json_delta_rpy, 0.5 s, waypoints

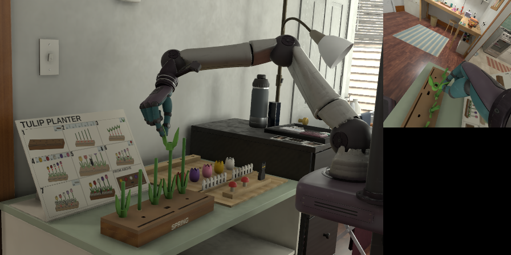R 492 294 257, -29 3 -96, 0 100 3, 0, tips 15 40 124, 16 55 125, 7 46 63, -10 43 55, -22 42 51. Base. Camera -331 1245 495, 60 -78 -17, -79 -61 5

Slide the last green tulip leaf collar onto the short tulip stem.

{"arm": {"position": {"x": 27.3, "y": 80.9, "z": -34.6}, "rotation": {"roll": 0.7, "pitch": -0.2, "yaw": -13.8}, "thumb": {"thumb_x": 1.6, "thumb_y": 10.3, "thumb_z": -3.5}, "index": {"index_x": 1.7, "index_y": -11.0, "index_z": -4.0}, "middle": {"middle_x": 0.0, "middle_y": -0.9, "middle_z": 0.5}, "ring": {"ring_x": -0.1, "ring_y": 0.3, "ring_z": -0.1}, "little": {"little_x": 0.4, "little_y": 0.0, "little_z": -0.1}}, "base": {"forward": 0.0, "left": 0.1, "turn_left": 0.0}}
